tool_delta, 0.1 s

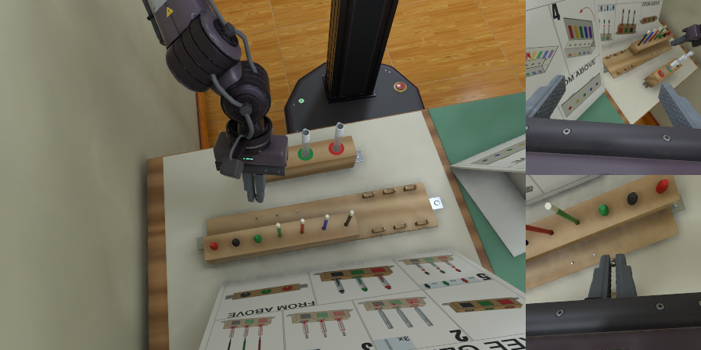R -76 600 232, -4 93 -36, -99 1 13, 5. L 434 427 381, -61 51 -61, -79 -33 52, 110. Base. Camera 1426, -10 91 41, 99 11 0

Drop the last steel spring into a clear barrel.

R486493457500500499495 L500500500 B500500500
